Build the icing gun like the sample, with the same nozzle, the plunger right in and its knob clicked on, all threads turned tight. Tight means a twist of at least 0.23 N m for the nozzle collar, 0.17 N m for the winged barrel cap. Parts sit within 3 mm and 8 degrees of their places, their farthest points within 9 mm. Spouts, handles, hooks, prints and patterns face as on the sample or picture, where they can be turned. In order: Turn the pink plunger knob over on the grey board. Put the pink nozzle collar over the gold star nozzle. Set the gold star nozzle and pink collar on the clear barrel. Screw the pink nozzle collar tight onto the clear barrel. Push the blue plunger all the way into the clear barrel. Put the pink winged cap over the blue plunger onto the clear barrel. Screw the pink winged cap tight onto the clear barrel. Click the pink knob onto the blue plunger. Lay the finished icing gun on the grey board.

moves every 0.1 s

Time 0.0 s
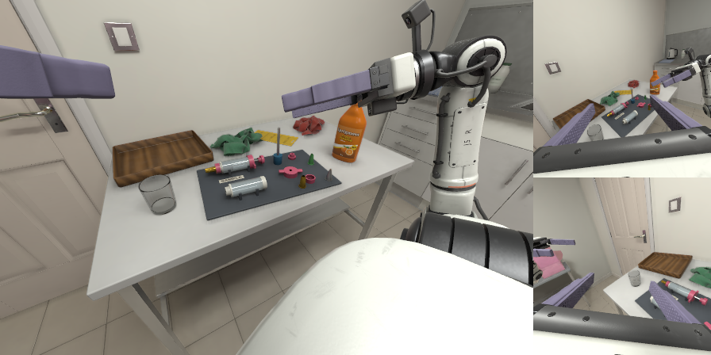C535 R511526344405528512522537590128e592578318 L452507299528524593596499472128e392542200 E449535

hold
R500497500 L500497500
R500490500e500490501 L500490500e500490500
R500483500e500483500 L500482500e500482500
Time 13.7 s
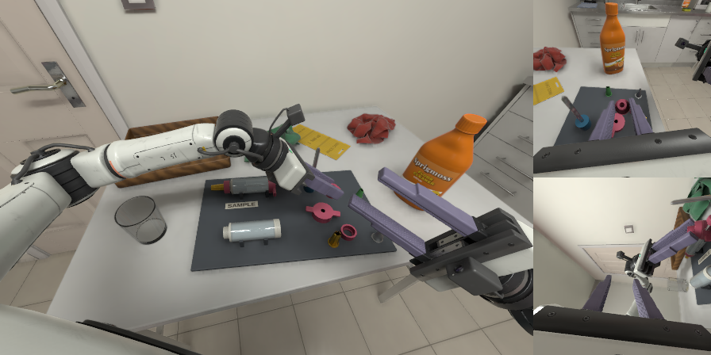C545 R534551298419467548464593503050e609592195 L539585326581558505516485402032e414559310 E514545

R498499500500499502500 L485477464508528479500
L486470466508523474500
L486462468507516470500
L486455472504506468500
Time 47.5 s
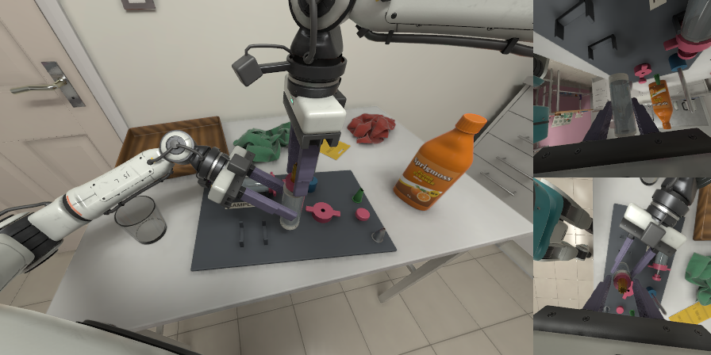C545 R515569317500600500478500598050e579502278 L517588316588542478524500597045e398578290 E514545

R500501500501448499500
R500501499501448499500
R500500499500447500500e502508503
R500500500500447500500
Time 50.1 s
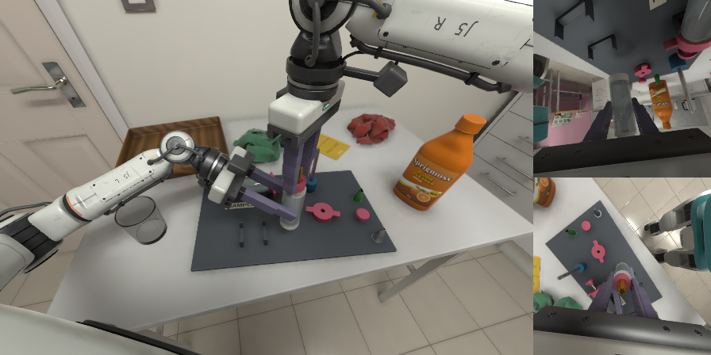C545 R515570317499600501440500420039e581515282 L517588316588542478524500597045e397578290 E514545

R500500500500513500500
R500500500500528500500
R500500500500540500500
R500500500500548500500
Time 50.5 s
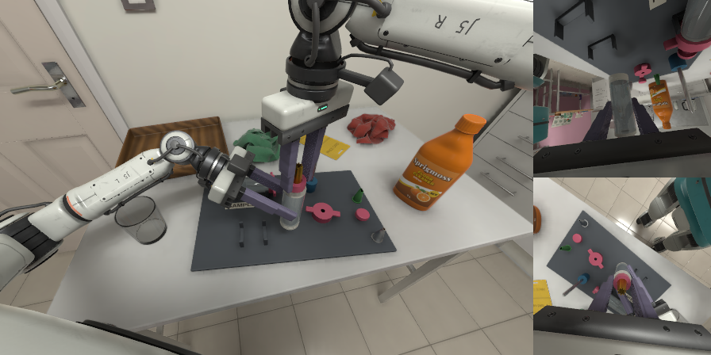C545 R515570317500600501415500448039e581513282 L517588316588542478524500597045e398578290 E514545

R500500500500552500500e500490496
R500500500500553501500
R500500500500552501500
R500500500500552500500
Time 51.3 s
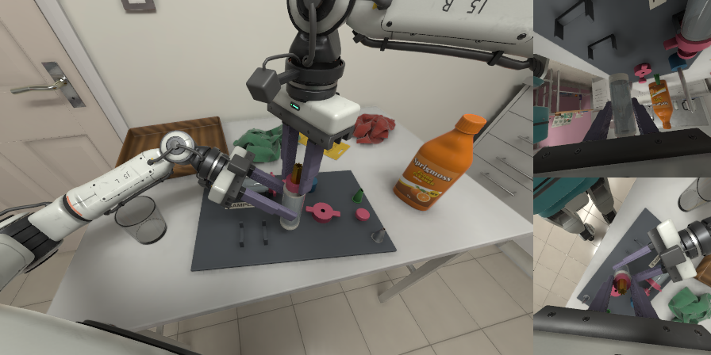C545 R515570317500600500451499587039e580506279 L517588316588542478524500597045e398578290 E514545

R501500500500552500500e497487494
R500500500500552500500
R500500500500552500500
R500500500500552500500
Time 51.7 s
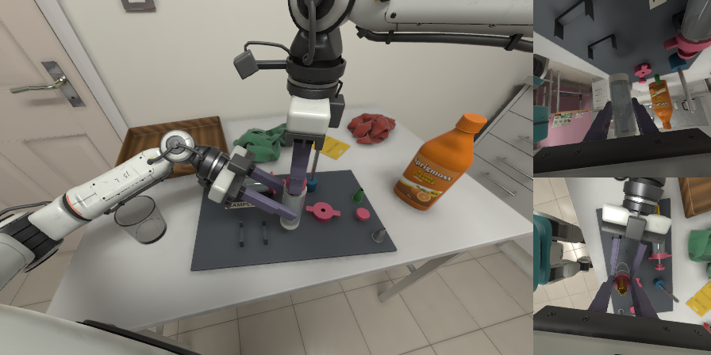C545 R515570317499600500528500596039e579500277 L517588316588542478524500597045e398577290 E514545

R500500500500553500500
R500500499500553500500e495485493
R501500499500552500500
R501500500500552500500
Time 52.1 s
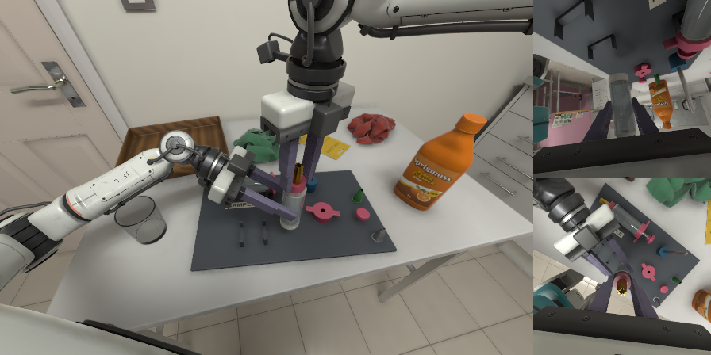C545 R515570317499600500589501546039e577495274 L517588316588542478524499597045e398578290 E514545

R500500500500552499500
R500500500500552499500
R500500499500552500500e490485491
R500500499500552500500
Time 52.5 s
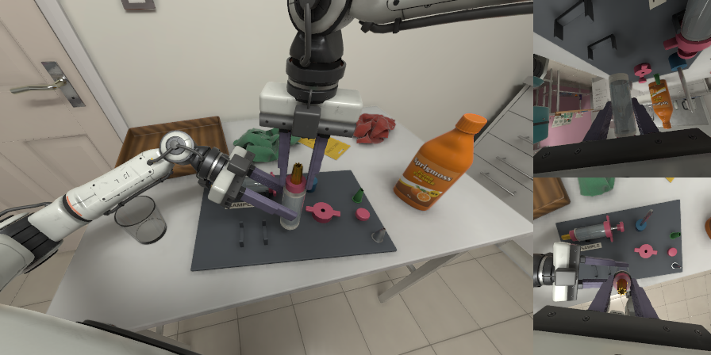C545 R515570317499600501595501469039e574489271 L517588316588542478524499597045e398578290 E514545

R500500499500552500500
R500500500499552500500
R500500500499553500500
R500500499500553500500
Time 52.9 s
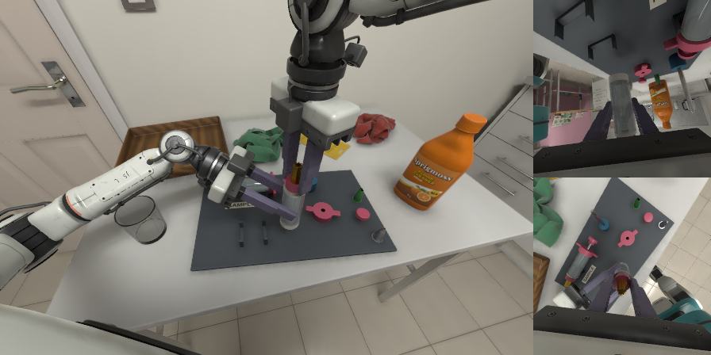C545 R515570317499600501543501410039e569484267 L517588316588542478524500597045e397578290 E514545

R500500499500552500500e482485489
R500500499499552500500
R500500500499552500500
R500500500499548500500
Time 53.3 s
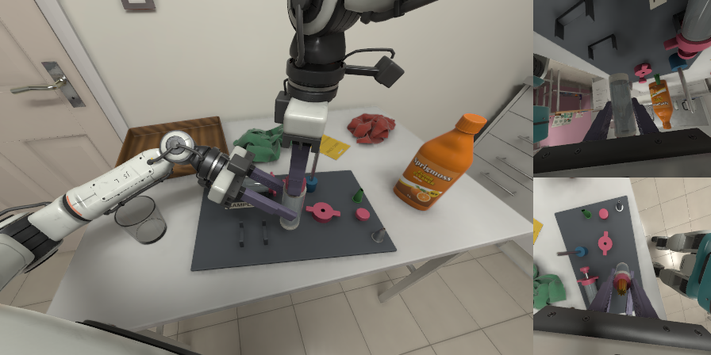C545 R515570317499600501465500406039e561478262 L517588316588542478524500597045e398578290 E514545

R500500500500530500500
hold
hold
hold
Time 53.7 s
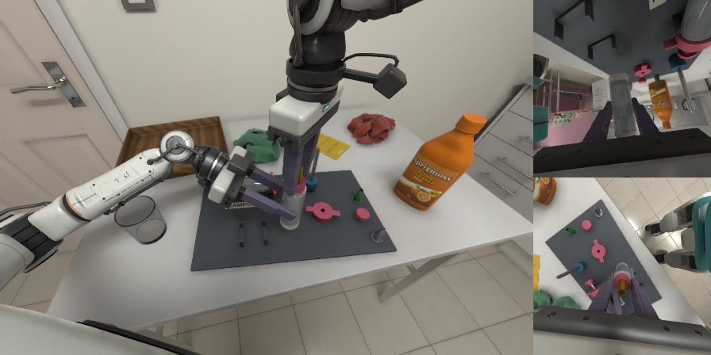C545 R515570317499600501442500419039e559477261 L517588316588542478524500597045e397578290 E514545

R500500500500500500511
hold
hold
hold
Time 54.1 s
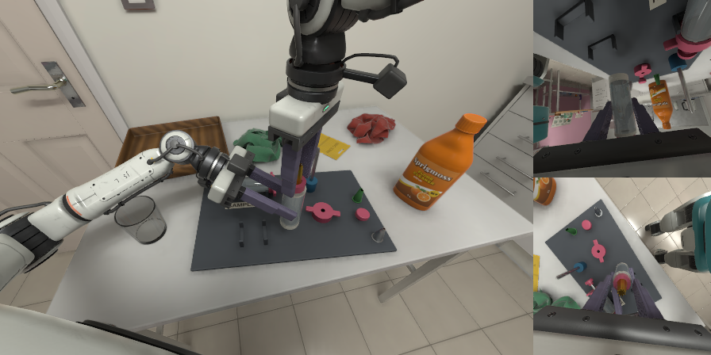C545 R515570317499600501441500419050e559477261 L517588316588542478524500597045e397578290 E514545

R500500500500493500500
R500500500500480500500
R500500500500467499500
R500500500500458499500
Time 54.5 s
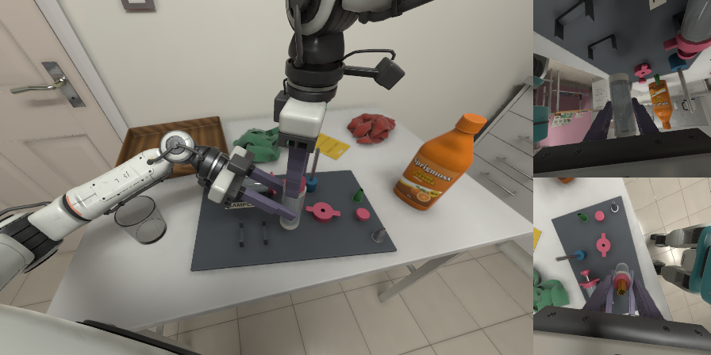C545 R515570317500600501475501403050e562478263 L517588316588542478524500597045e397578290 E514545

R500500500500454500500
R500500500500453500500
R500500500500452500500
R500500500501452500500
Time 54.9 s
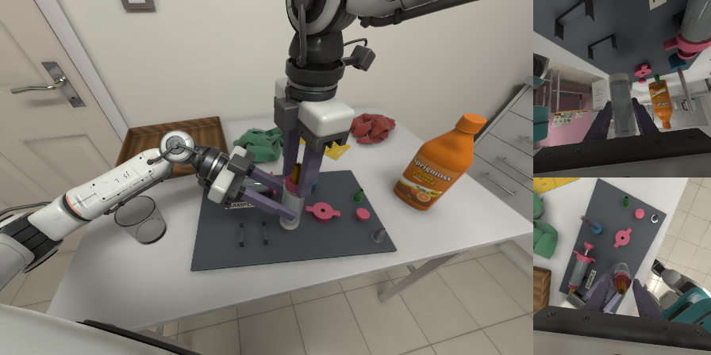C545 R515570317499600500546501411050e568483267 L517588316588542478524500597045e397578290 E514545

R500500500501453500500
R500500500500453499500
R500500500500452499500
R500500500500452500500e508510506
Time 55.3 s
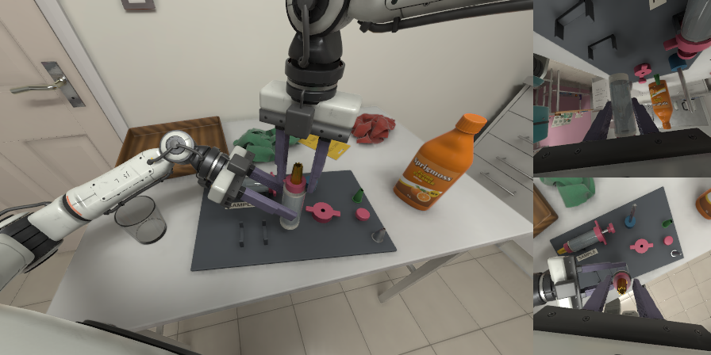C545 R515570317500600501594501465050e573489271 L517588316588542478524500597045e398578290 E514545

R500500500500453500500
R500500500500453500500
R500500500501452500500
R500500500501452500500
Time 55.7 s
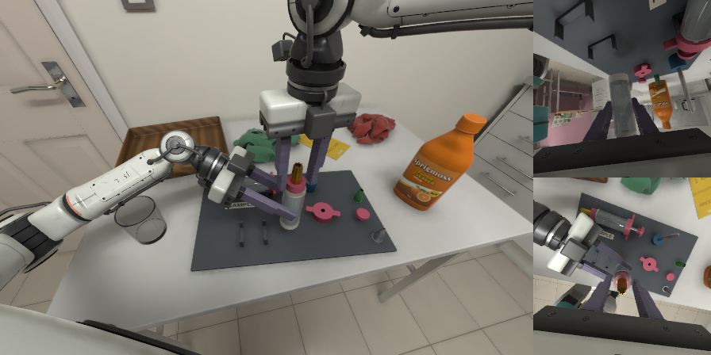C545 R515570317499600501593500537050e576494274 L517588316588542478524500597045e397578290 E514545

R500500500500453499500
R500500500500453499500e503509505
R500500500500452500500
R500500500500452500500
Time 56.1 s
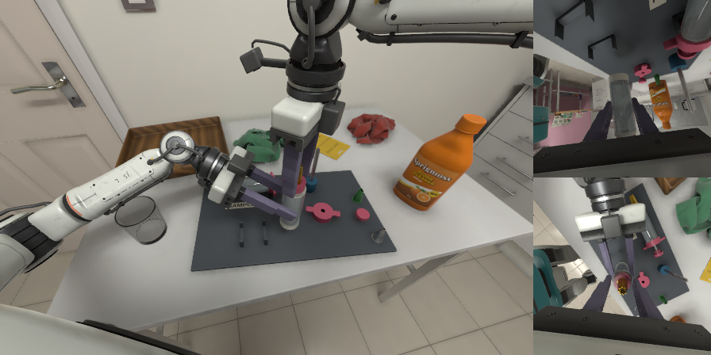C545 R515570317500600501545500589050e579499276 L517588316588542478524500597045e398578290 E514545

R500500500500464500500
R500500500500483500500
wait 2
R500501499500500500460
R500500500500500500460
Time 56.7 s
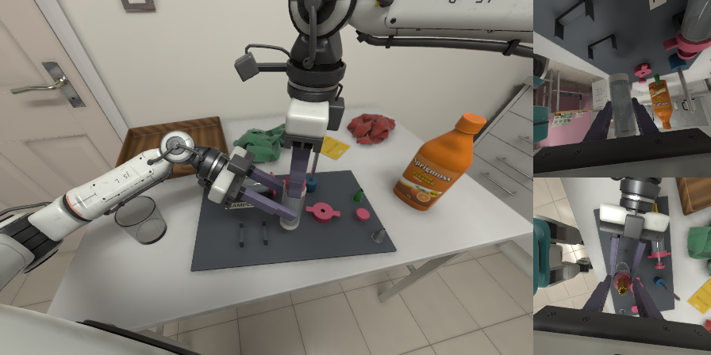C545 R515571317499600501522500598050e579502277 L517588316588542478524500597045e397578290 E514545

R500500500500501500460
hold
R499500500500500500461
hold
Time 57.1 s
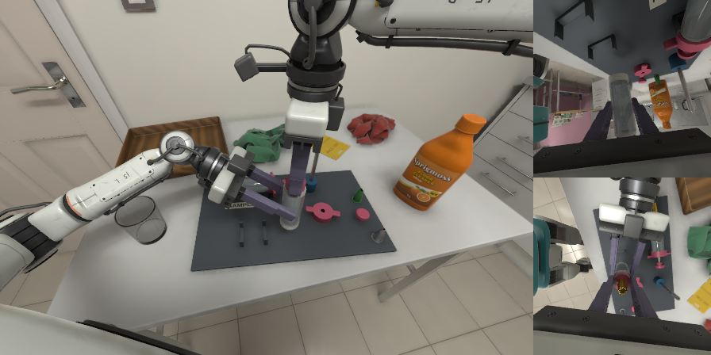C545 R515570317500600501522499597038e579502277 L517588316588542478524500597045e397578290 E514545

hold
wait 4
R500500500500513500500
R500500500500528500500
R500500500500541500500e496488494
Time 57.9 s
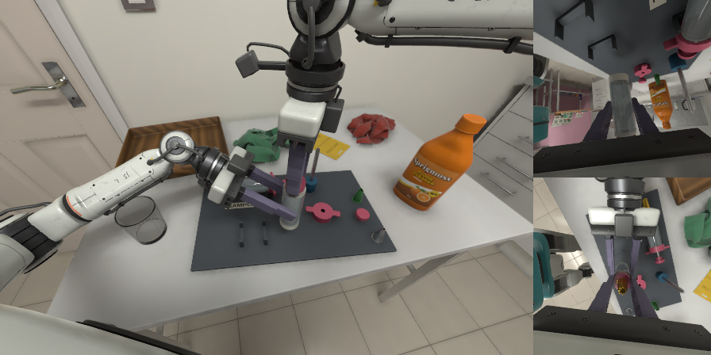C545 R515571317500600501542500591038e579501277 L517588316588542478524500597045e397578290 E514545

R500500500500549500500
R500500500500553500500
R500500500500554501500
R500500500500554500500
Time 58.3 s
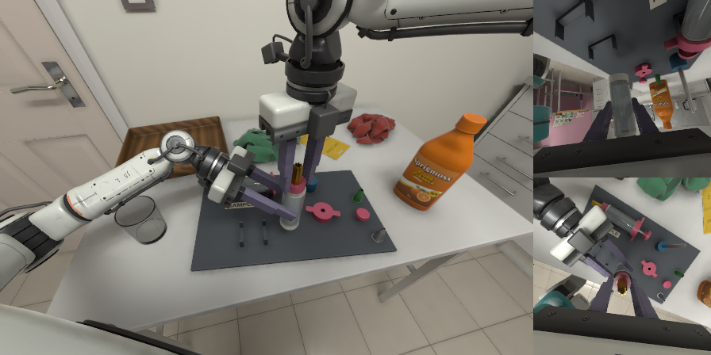C545 R515570317499600500593500536038e577495274 L517588316588542477526500597045e398578290 E514545

R500500500500493500500 L500500500500500500500
hold
hold
hold
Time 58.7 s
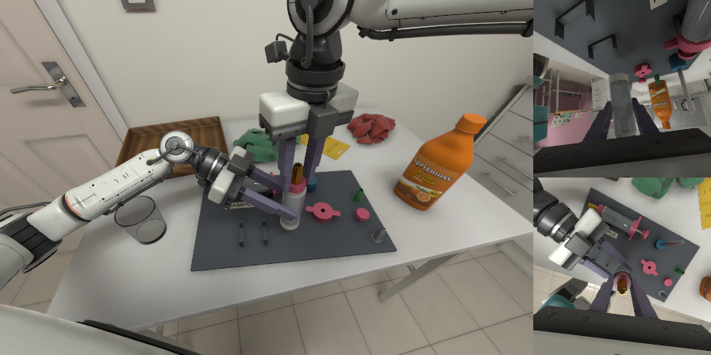C545 R515570317499600501592500540038e577496275 L517588316588542478524500597045e397578290 E514545

hold
R500500499500503500500
R500500499500508500500
R500500500500513500500
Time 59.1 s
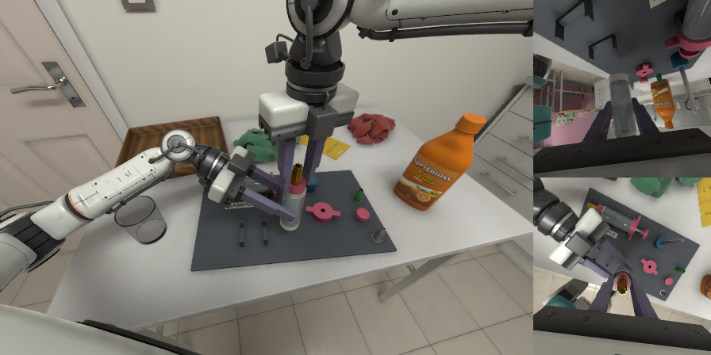C545 R514570316500600501593500537038e577495274 L517588316587542475527500596045e398578290 E514545

R500500501500516500500e496494497 L500500502500497500500
R500500501500516500500
R500500501500514500500 L500499501500495500500
R501500501500510500500 L501499502500494500500
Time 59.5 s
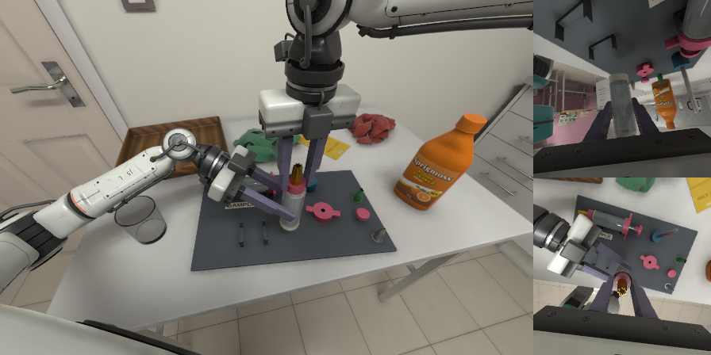C545 R514570317500600500598500521038e576494274 L517588316587542474528500596045e399578291 E514545

R501500501500507500500 L500500502
L500500502
hold
R500500500500505500514
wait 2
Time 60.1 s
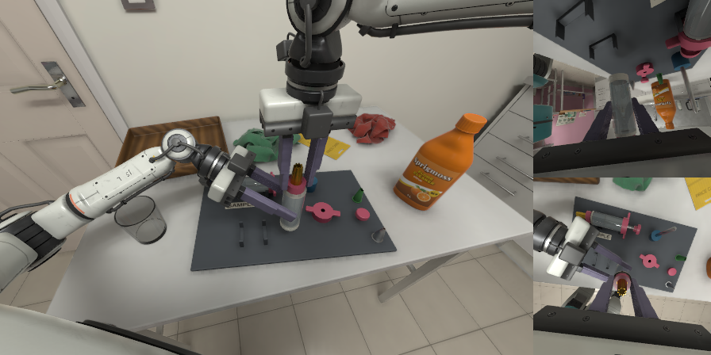C545 R514570317500600500598500519038e576494274 L517588316587542475527501596045e398578290 E514545

hold
hold
R500500500
R500499500 L500500499500501500500
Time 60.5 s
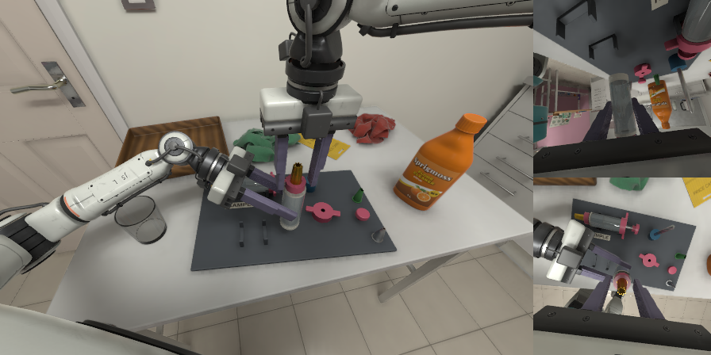C545 R515570317499600500599500515052e576494274 L517588316588542479523500597045e397577289 E514545

R500490500 L500500500500502500500
R500478500500500500481
R500468500
R502464504500497500500 L500499500502501499500
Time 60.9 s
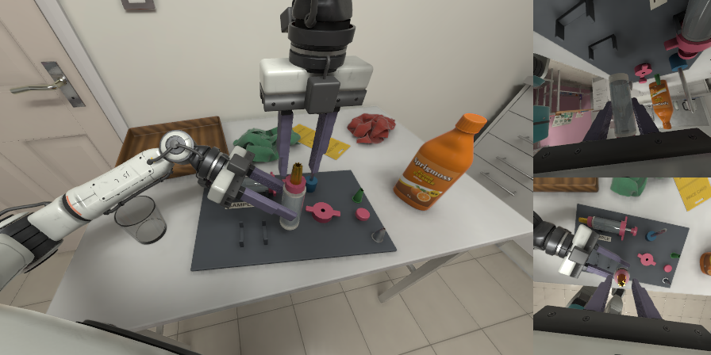C545 R515559317499600500599501515035e575491272 L517588316588542478525500597045e397578290 E514545

R510475518500488500500 L498499501511504496500
R520490533500479499500 L496498502522507493500
R525505543500474499500 L493496503534509490500
R526514546500471500500 L491495503542511489500
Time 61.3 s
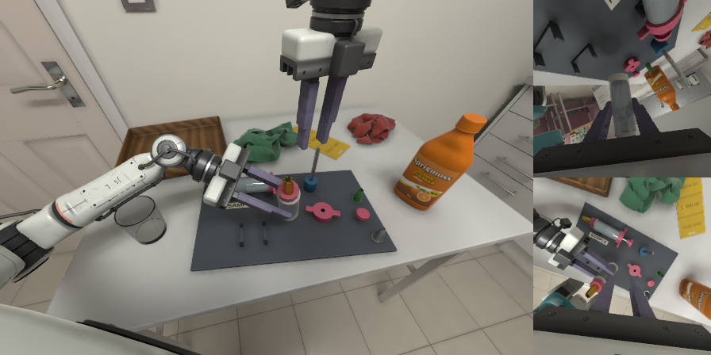C545 R523556332499600500589501546033e574495275 L514587317591539484533459585045e395579286 E514545

R526517546500470500500 L491495503545511489500
R525518546501471499500 L491495504546511490500
R523518542501474499500 L491495504547510492500
R519517535501478499500 L491495503548509493500
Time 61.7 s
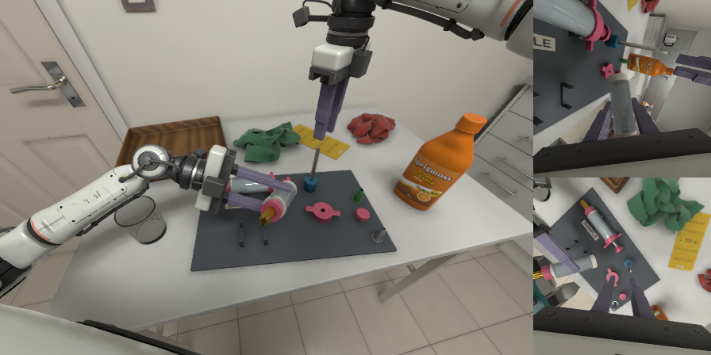C545 R534564351499600499562501578033e566508283 L510585319594534496534411530045e390580279 E514545

R512518521501487499500 L491495503549509494500e492507479
R505518509501495499500 L490495504549508496500e494508479
R501512503 L491494503549507498500
R500504501 L491495503549507499500
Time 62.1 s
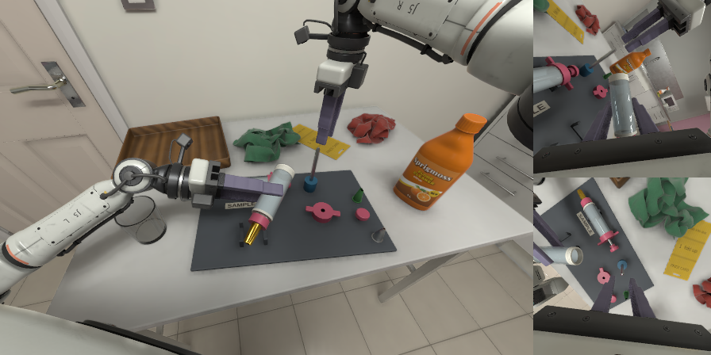C545 R536570355500600500556500583033e562513285 L506582320596528508528414457045e386583269 E514545

L490495504549506501500
L491494504548505502500
L491495503547504503500
L491495503545503504500
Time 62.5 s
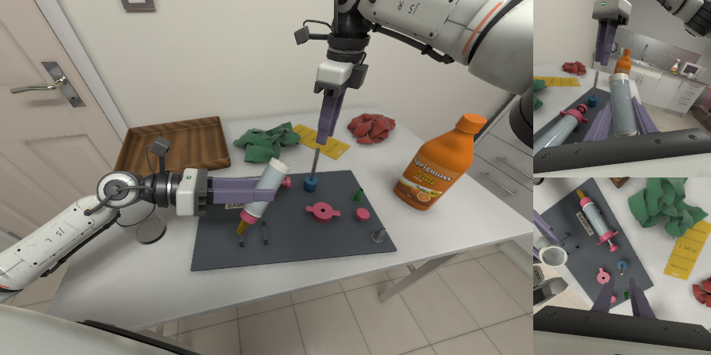C545 R536570355500600500556500583033e562513285 L502580322596521520526467409045e384585260 E514545

L493496502537502504500
L495497502526501503500
L497498501514501502500
hold
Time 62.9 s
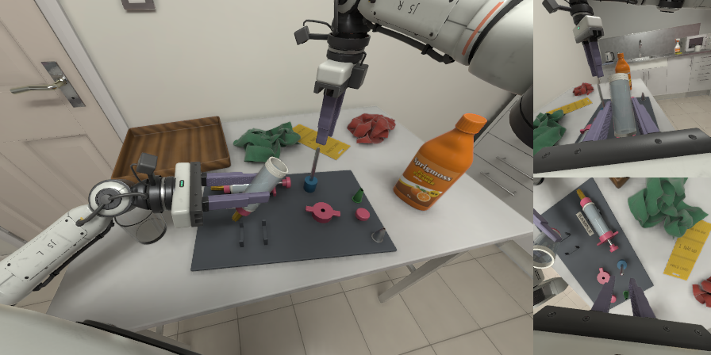C545 R536570355500600500556500583033e562513285 L500579323595518525525500403045e384587255 E514545

hold
R497508502500498501500
R494517503500496501500
R494522502500496500500
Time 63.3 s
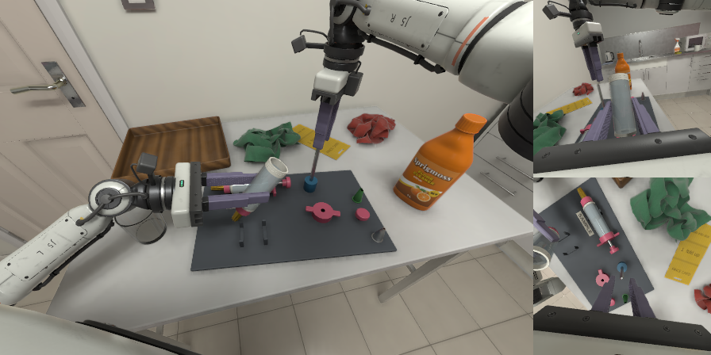C545 R534575355500600500553500585033e562515286 L500579323595518524525500403045e384587255 E514545

R497522501
R499517501
R500511500
R500509500 L500500500
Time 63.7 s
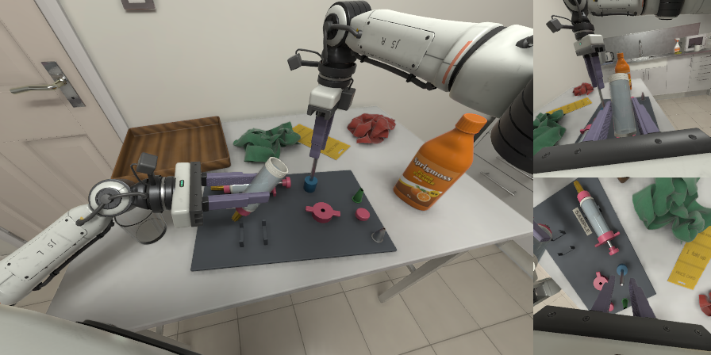C545 R534582356500600500552500586033e563518286 L500579323595518524525500403045e384587255 E514545

R500508500
R500505500
hold
hold
R500499500500500500467
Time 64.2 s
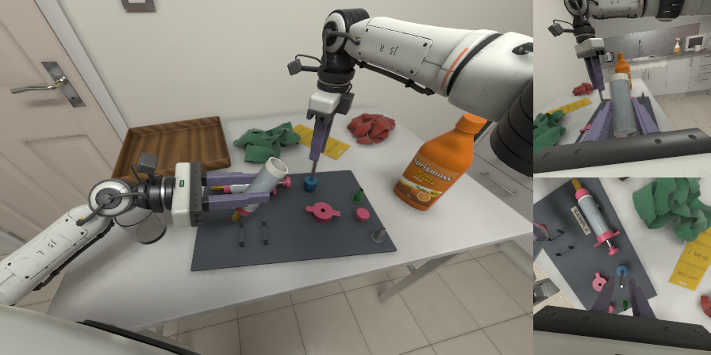C545 R534584356500600500552500586033e564519287 L500579323595518524525499403045e384587255 E514545

hold
hold
hold
hold
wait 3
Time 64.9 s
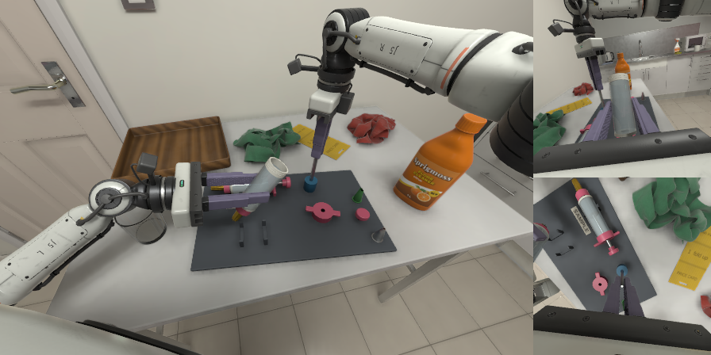C545 R534583356500600500552500586009e564519287 L500579323595518524525499403045e384587255 E514545

R500490500
R500478500500500501500
R499469497500502502500
R499464494499505503500
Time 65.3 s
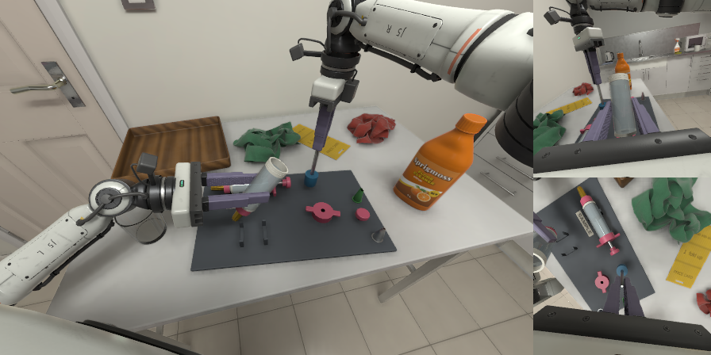C545 R534575355498600500553501585009e563516286 L500579323595518524525499403045e384587255 E514545

R499459486496513509500
R497455477494520515500e529478490
R497452472491524518500e535478486
R496451470488525518500
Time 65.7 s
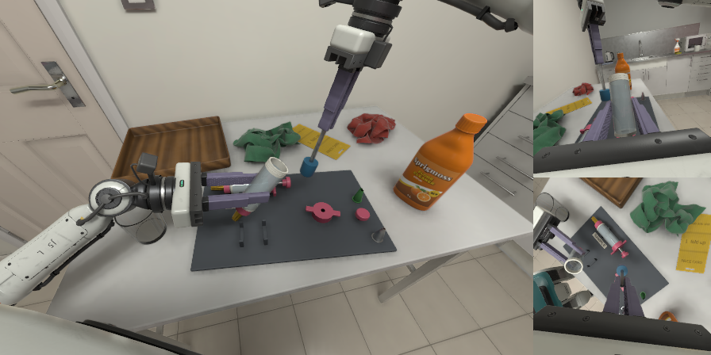C545 R533556347478597495572520567009e573507281 L500579323595518524525499403045e384587255 E514545

R495451470486525518500
R495452471485524517500
R495458473485521515500
R494469477486516513500
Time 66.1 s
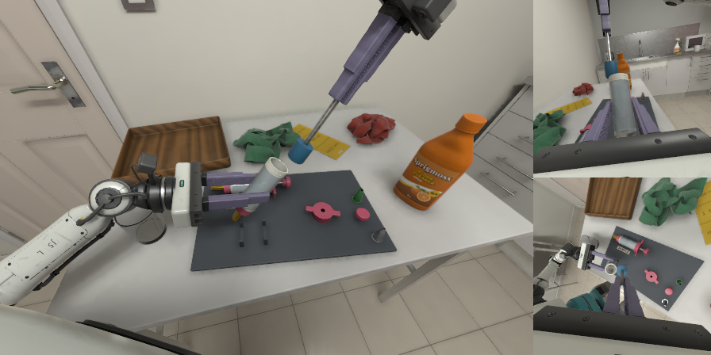C545 R530535334451587488581550531009e586502275 L500579323595518524525499403045e384587255 E514545

R491488486491509508500
R490506493
R493509497499501500500
hold
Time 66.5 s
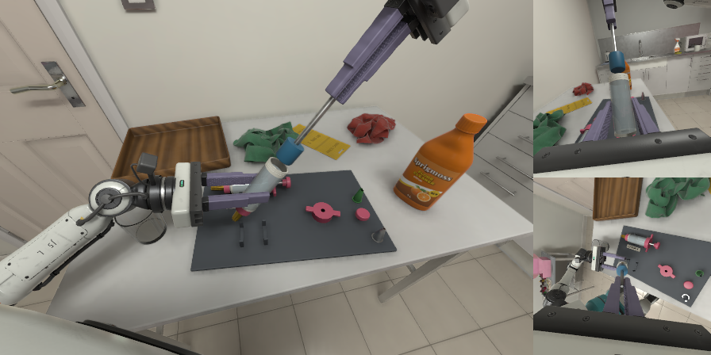C545 R527534330445582485580557520009e591503273 L500579323595518524525499403045e384587255 E514545

R500500500
hold
R499501500
R497504499501500500500
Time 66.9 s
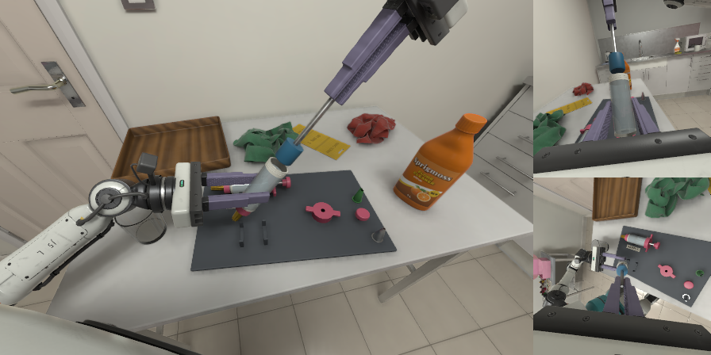C545 R527534330445582486580557520009e590503273 L500579323595518524525499403045e384587255 E514545

R495508498
R494510498
R495510499500501501500
R495510499
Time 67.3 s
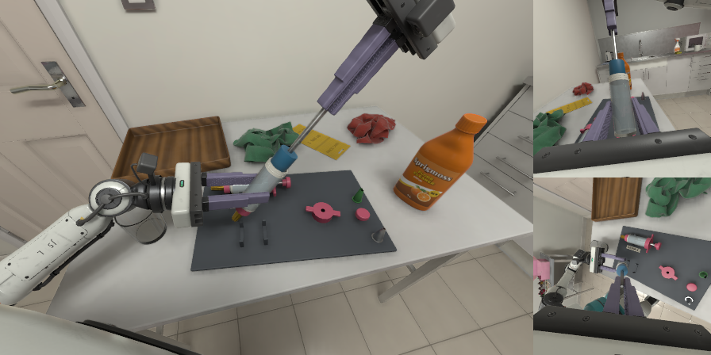C545 R525538329444582487580557519009e593505273 L500579323595518524525499403045e384587255 E514545

R494512498500500501500
R489517497
R486521497500499501500
R484524496
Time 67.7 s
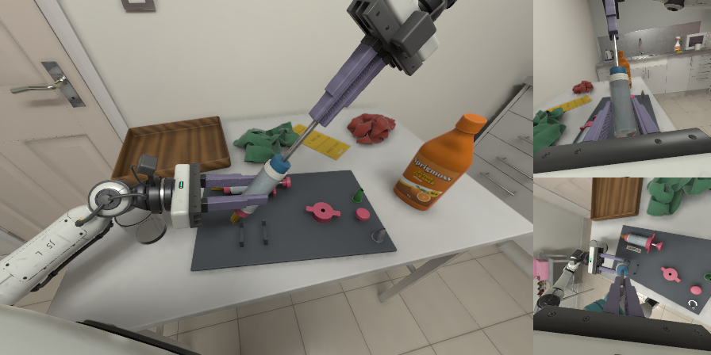C545 R521544328444582487579558520009e594507273 L499581323595519524525499403045e384587255 E514545

R483525496
R482525495499500501500
R482525495
R482524495e500505502
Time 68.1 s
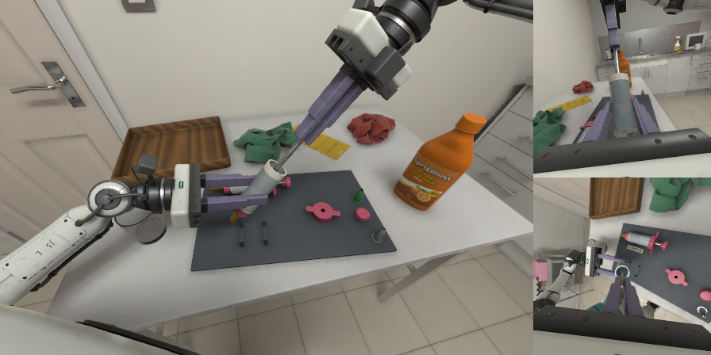C545 R515552327443581486579558520009e595511274 L499581323595520524525499403045e384587255 E514545

R482524495
R482524495
R482524495
R483523496
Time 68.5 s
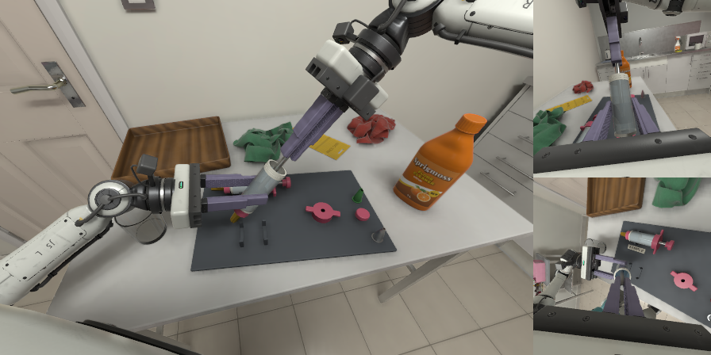C545 R510561325443581486579558519009e594512275 L499581323595520524525499403045e384587255 E514545

R485520496
R487518496
R488516496
R489514496
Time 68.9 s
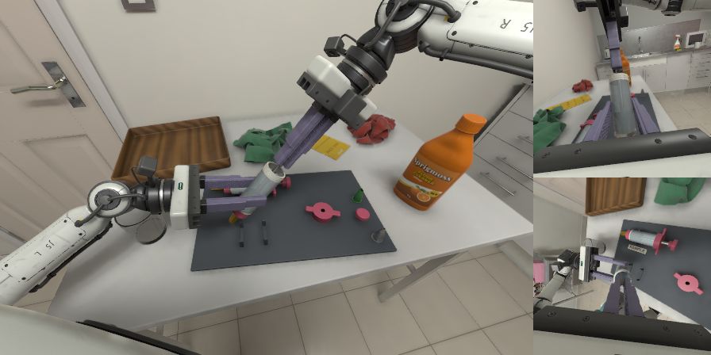C545 R507564325443581486579559519009e594514276 L498582323595521524525499403045e383587254 E514545

hold
hold
R494505497501500500500
R498499498501500499500
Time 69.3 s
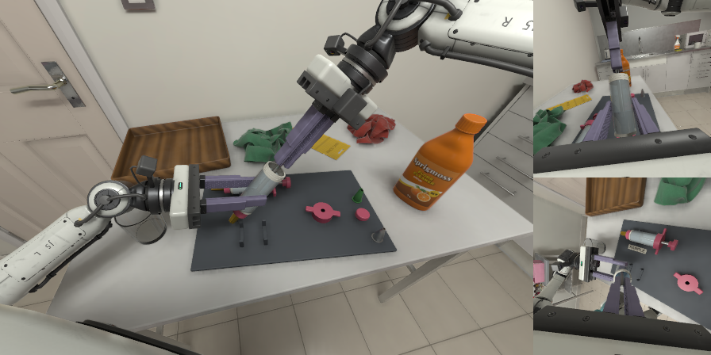C545 R508563325444581486579558519009e594514276 L499581322595520524525500403045e383587254 E514545

R500496499501500499500
R501495500501500499516
R501497500
hold
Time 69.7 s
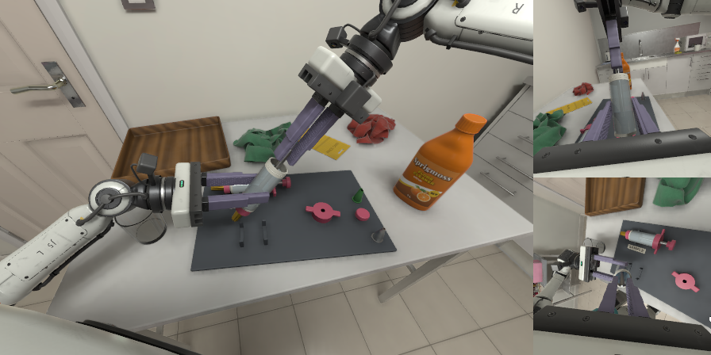C545 R508562325445582487580557520025e594512276 L500579323595518524525500403045e384587255 E514545

hold
hold
hold
R506490502 L500500500
R513480503500500500540
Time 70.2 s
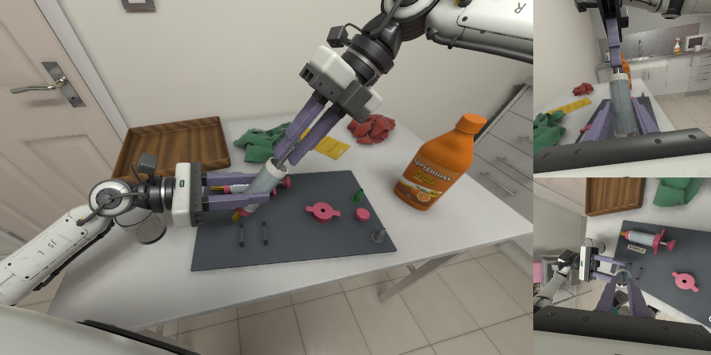C545 R509560325445582487580557520025e594512275 L500579323595518524525499403045e384587255 E514545

R520472505499501499540
R524474505498504497540
R526496506492515491540
R526522505486528484540
